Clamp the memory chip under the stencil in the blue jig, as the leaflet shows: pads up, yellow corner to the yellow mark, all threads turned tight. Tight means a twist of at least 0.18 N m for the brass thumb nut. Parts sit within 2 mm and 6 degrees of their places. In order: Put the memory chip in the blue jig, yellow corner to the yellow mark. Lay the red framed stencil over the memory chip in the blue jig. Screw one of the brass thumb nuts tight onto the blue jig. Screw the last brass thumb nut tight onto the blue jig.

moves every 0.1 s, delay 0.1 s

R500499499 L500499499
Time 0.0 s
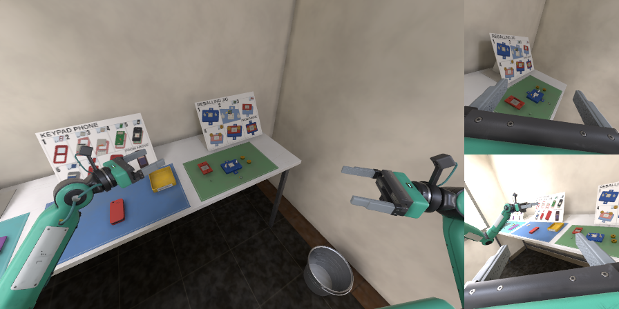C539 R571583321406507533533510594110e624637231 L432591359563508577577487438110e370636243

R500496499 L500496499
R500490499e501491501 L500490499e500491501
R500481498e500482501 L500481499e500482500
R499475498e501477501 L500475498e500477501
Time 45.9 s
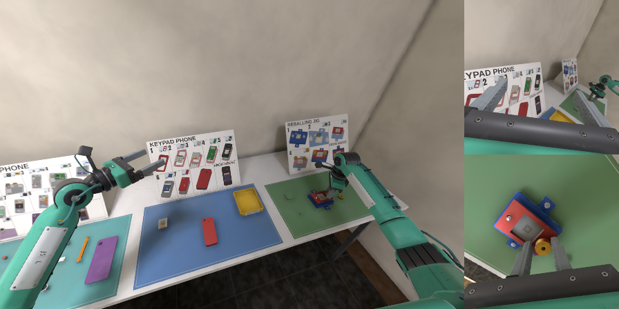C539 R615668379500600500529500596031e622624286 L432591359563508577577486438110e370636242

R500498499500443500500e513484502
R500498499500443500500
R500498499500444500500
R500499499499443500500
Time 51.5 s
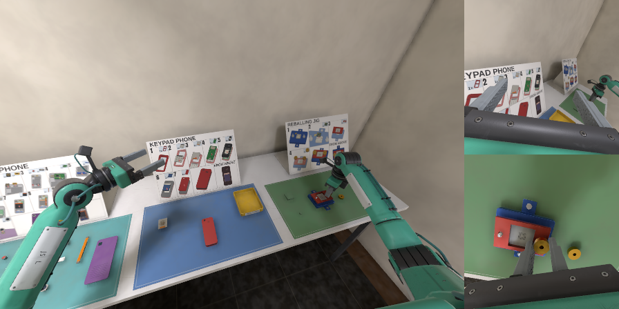C539 R616668379500600500581499559024e619627286 L432591359563508577577486438110e370636242

hold
hold
R499498499500500500500
hold
hold
hold
R499499499500500500500
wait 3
R498499498500497500510
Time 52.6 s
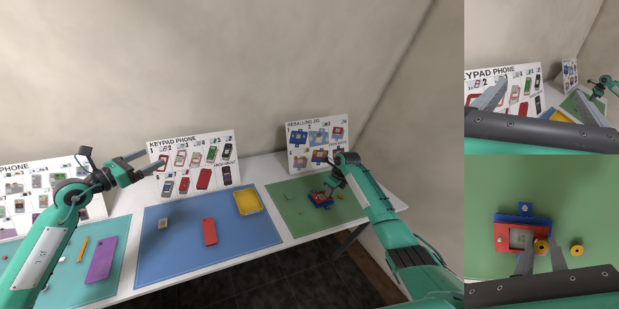C539 R616668379501600500584499554024e618628287 L432591359563508577577486438110e370636242

R497500497500490501507
R497500497499472501500
R499498499500454500500
R499498500500445500500
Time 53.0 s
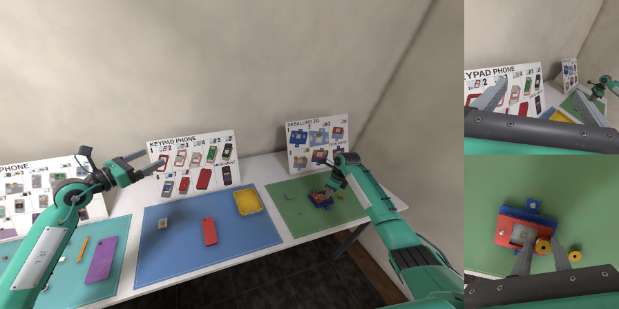C539 R615668379500600500566500576031e619627286 L432591359563508577577486438110e370636242

R500498499500443500500
R500498499500444500500
R500499499500443500500
R500499499499444500500e512484503
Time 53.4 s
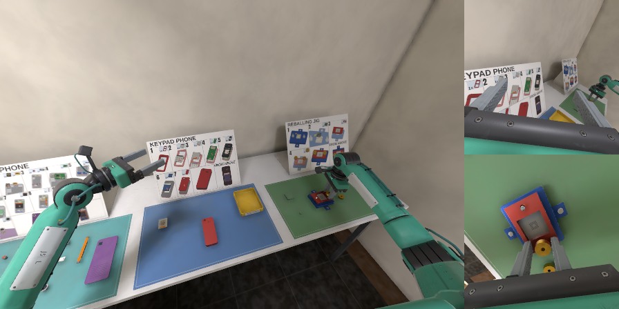C539 R615668379501600500489500599031e625621286 L432591359563508577577486438110e370636242

R500498499499443500500
R500498499500444501500
R500498499500443501500
R500499498500444500500
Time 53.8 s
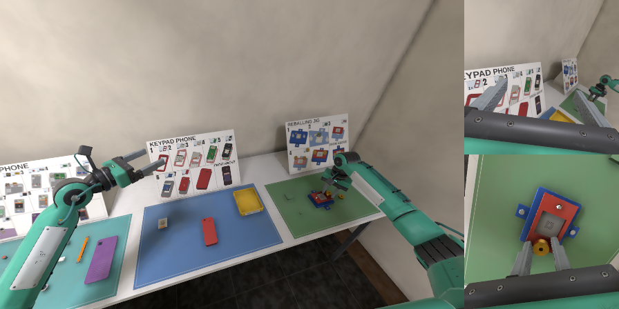C539 R615668379500600500418500558031e630614287 L432591359563508577577486438110e370635243

R500499499500443500500
R500498499499443500500
R500498500500444500500
R499499499500444500500
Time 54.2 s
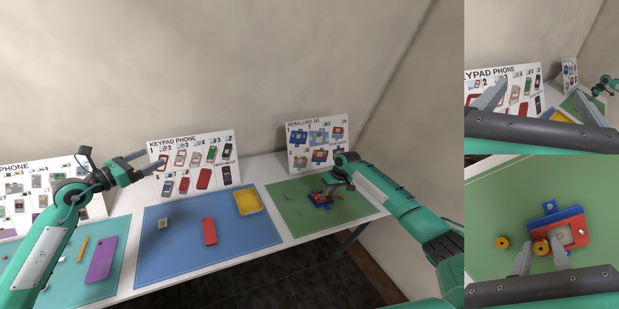C539 R615668379500600500402500479031e633610287 L432591359563508577577486438110e370635243

R500498499500443500500
R500498499500443500500
R500499499500443500500
R499499499500442499500
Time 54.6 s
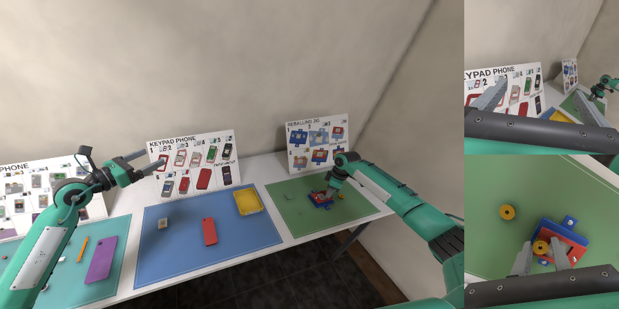C539 R615668379500600500450500413031e635606288 L432591359563508577577486438110e370635243

R500499499500444499500
R500498499500443500500
R500498499499443500500
R499499499500443500500
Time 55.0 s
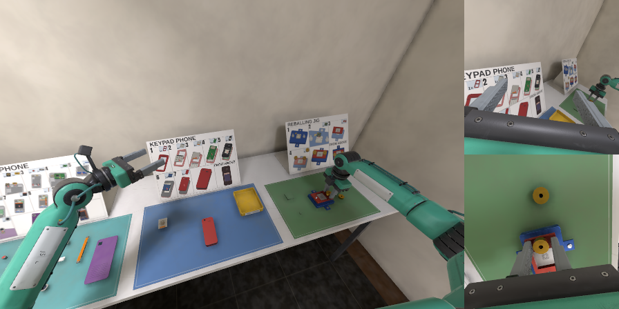C539 R615668379500600500531500405031e636603288 L432591359563508577577486438110e370635243

R499499499500443500500
R500498499500443500500
R500498499500447500500
R500499499500466500500
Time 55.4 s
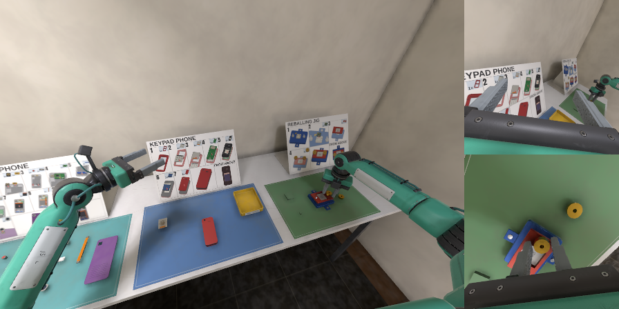C539 R615668379500600500591500458031e637601289 L432591359563508577577486438110e370635243

R499499499500487500500
R499499499
hold
R499498499500501500490
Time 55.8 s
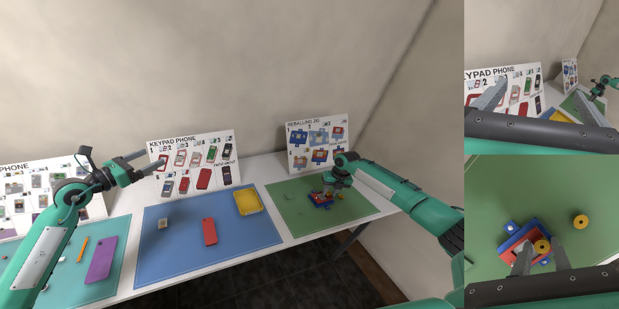C539 R615668379500600500598500478031e637600289 L432591359563508577577486438110e370635243

R499498499500503500500
R499499499500509500500
R499499499501527500500e499499502
R499499499501546500497
